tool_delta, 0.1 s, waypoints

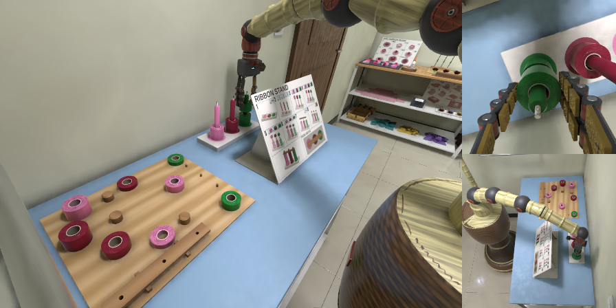R 86 349 953, 0 100 -1, -83 0 -55, 55. Base. Camera 1262, 3 55 83, 100 -5 0

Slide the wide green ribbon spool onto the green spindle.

R500500521500499498490 B500501500
